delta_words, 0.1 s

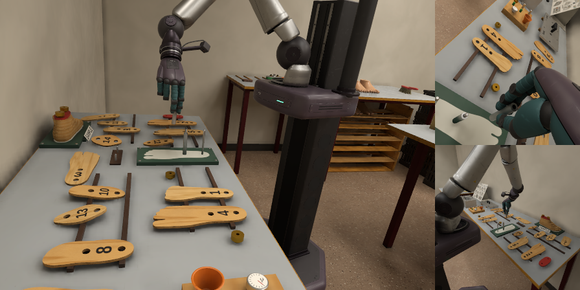R -100 217 837, -1 100 1, 22 1 -97, 3, tips 15 36 125, 24 53 126, 6 55 125, -10 42 58, -22 41 53. Base. Camera 378, 3 35 93, 100 -10 0

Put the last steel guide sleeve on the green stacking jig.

R right 62 down 2 away 21 tipaway 0 close 3t502507498i499496499m500497499r499500499l500500499
